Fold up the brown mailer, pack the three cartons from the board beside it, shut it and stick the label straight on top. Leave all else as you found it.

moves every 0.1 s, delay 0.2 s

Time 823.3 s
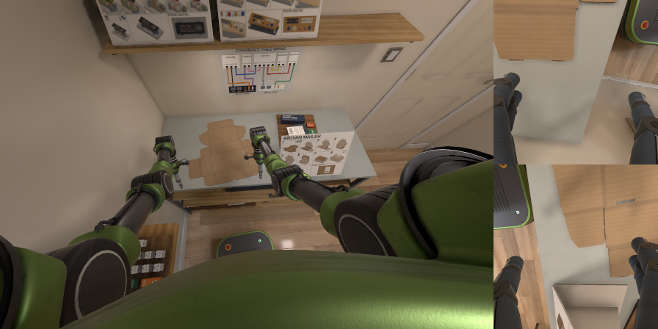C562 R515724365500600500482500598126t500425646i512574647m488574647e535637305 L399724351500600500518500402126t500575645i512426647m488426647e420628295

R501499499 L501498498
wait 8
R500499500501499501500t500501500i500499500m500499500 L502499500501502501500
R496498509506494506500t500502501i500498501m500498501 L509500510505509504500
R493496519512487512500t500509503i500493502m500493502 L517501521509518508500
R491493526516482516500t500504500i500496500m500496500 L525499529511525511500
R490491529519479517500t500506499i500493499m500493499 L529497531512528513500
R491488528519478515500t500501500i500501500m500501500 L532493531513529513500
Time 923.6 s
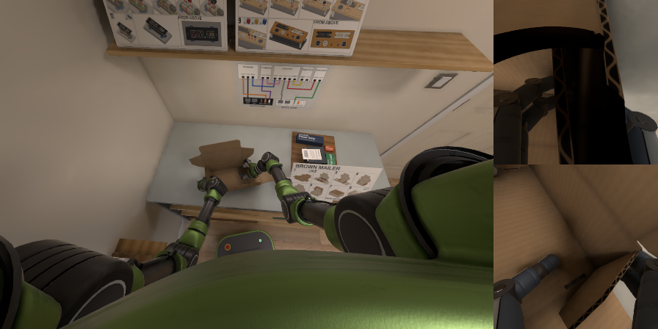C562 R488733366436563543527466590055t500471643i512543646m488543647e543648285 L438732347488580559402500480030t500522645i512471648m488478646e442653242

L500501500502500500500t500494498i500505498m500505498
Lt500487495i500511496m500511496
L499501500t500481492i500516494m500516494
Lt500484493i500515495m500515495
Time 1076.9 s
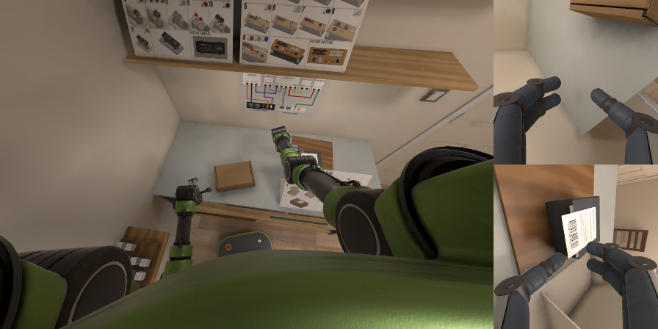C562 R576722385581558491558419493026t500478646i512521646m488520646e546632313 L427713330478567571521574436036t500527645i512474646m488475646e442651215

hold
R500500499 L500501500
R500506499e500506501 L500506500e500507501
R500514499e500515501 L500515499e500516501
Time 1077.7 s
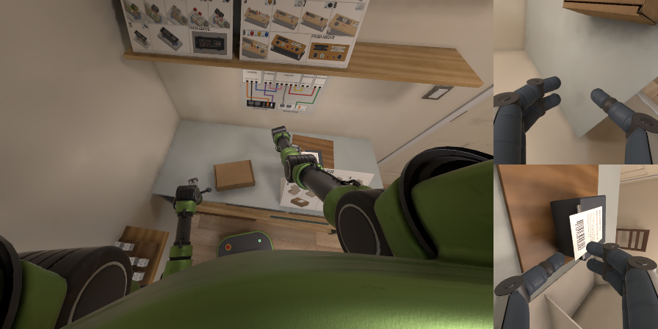C562 R577723385581559491558419493026t500478646i512521646m488520646e546631315 L427713330478567571521574436036t500527645i512474646m488475646e442651216

hold
hold
hold
hold
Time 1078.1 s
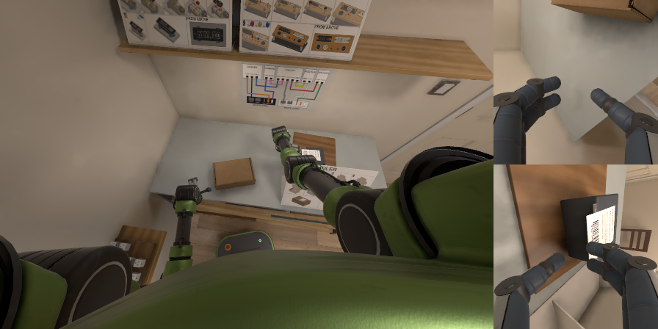C562 R577722385581559491558419493026t500478646i512521646m488520646e546632314 L427712330478567571521574436036t500527645i512474646m488475646e442651216

R509498501500499500500
R517498503500498501500
R522498502
R521498500 L500500499
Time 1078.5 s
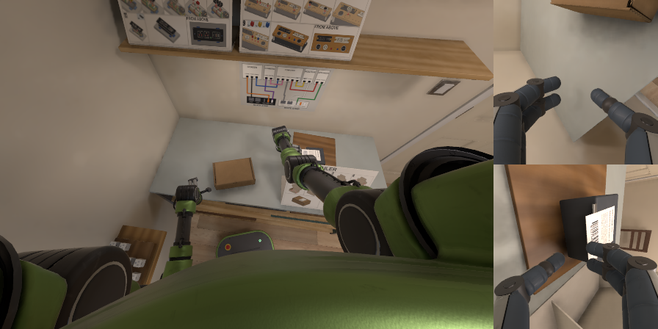C562 R579722386581559492558419494026t500478646i512521646m488520646e547632314 L427713330478567571521574436036t500527645i512474646m488475646e442651216

R519499498500499500500
R516499497
R511499497
R506499498
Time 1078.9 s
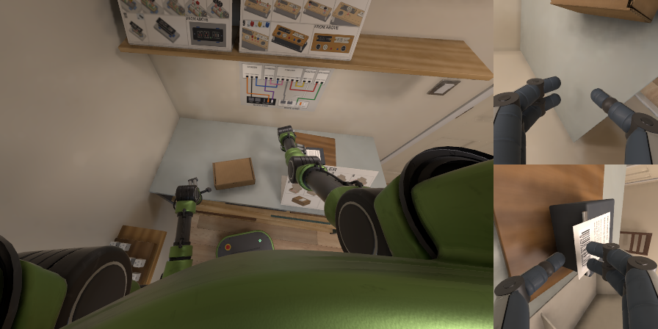C562 R585722386580559492559419495026t500478646i512521646m488520646e549632314 L427713330478567571521574436036t500527645i512474646m488475646e442651216

hold
Rt500504500i500496500m500496500
Rt500505500
Rt500505500i500496500m500495500
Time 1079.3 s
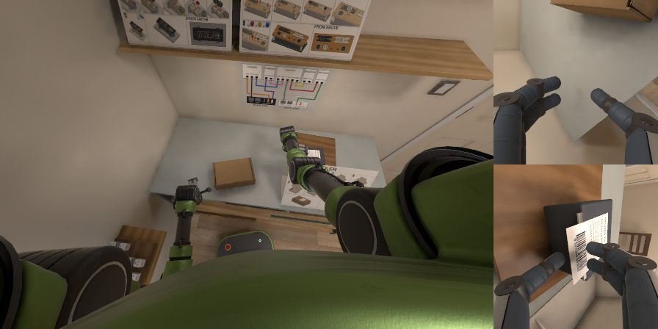C562 R587722386580559493559419495024t500479646i512520646m488520646e551633313 L427713330478567571521574436036t500527645i512474646m488475646e442651216

Rt500505500i500495500m500495500
Rt500505500m500495500
Rt500505500i500495500m500495500
Rt500505500i500495500m500495500
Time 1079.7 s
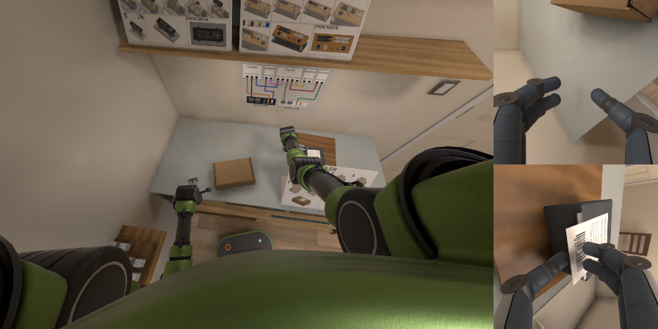C562 R587722386580559493559419495014t500484646i512516646m488515647e550633313 L427713330478567571521574436036t500527645i512474646m488475646e442651216

Rt500505500i500495500m500495500
Rt500505500i500495500m500495500
Rt500505500i500495500m500499500
Rt500502499i500499499m500499499
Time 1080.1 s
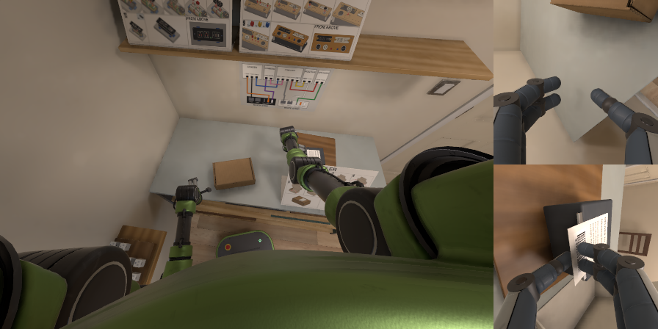C562 R587722386580559493559419495003t500490646i512510647m488510647e551633313 L427713330478567571521574436036t500527645i512474646m488475646e442651216

Rt500504497i500497498m500496498
Rt500507496i500495497m500493497
Rt500508496i500493497m500492497
hold
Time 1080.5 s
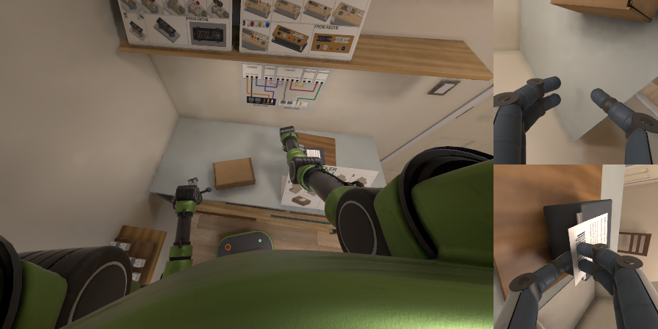C562 R587722386580559493559419495000t500492645i512509646m488509647e551633313 L427713330478567571521574436036t500527645i512474646m488475646e442651216

hold
hold
hold
hold
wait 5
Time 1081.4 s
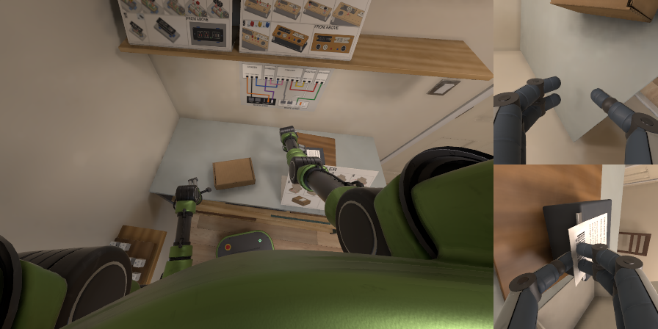C562 R587722386581559493559419495000t500493645i512509646m488509646e550632313 L427713330478567571521574436036t500527645i512474646m488475646e442651216

R500495499
R500490499
R500486499
R499484499
R499481499
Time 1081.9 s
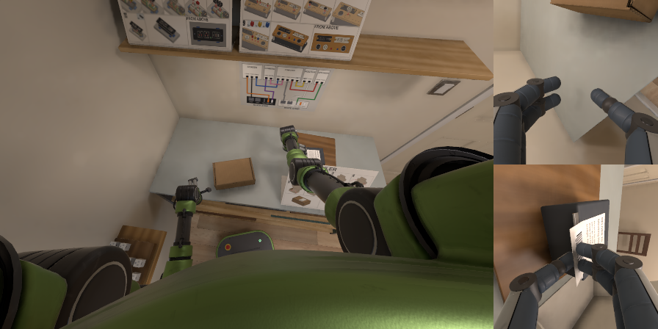C562 R587720386580559493559419495000t500494644i512508646m488508646e550634311 L427713330478567571521574436036t500527645i512474646m488475646e442651216

R499479499
R501475498
R503472498
R504470498
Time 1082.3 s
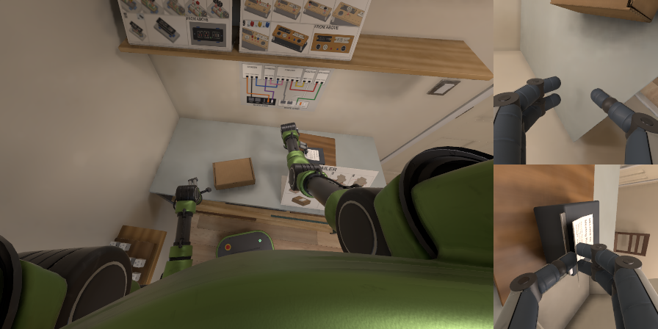C562 R587713386580559493559419495000t500494644i512508646m488507646e551637307 L427713330478567571521574436036t500527645i512474646m488475646e442651216

R504468499t500504499
R504468498
R504469499
R503478499
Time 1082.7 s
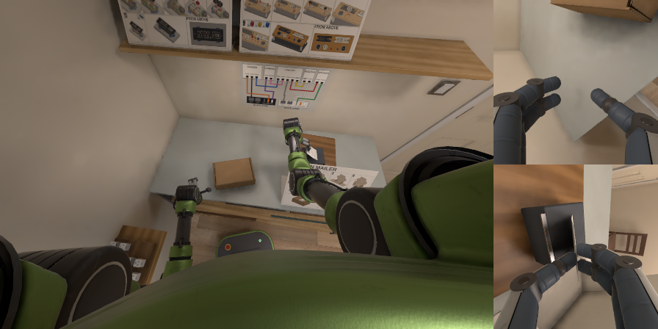C562 R588703385580559493559420495000t500494644i512508646m488507646e551639304 L427713330478567571521574436036t500527645i512474646m488475646e442651216

hold
R500495498
hold
hold
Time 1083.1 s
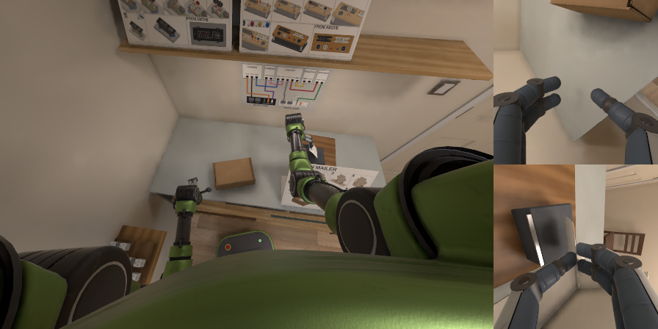C562 R589698385580559493559419495000t500494644i512508646m488507646e551640303 L427713330478567571521574436036t500527645i512474646m488475646e442651216

R500499499
hold
R497499498500498500500
R479495491500488498500
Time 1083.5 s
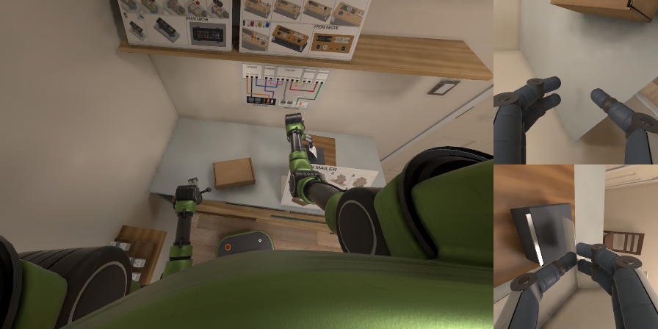C562 R589698385580559493559419495000t500494644i512508646m488507646e551640303 L427713330478567571521574436036t500527645i512474646m488475646e442651216

R458491484500477496500
R442488477501469495500
R435488474501467494500 L501498501500498499500
R434490474501467494500 L511494515497489494500t500497500i500503500m500502500
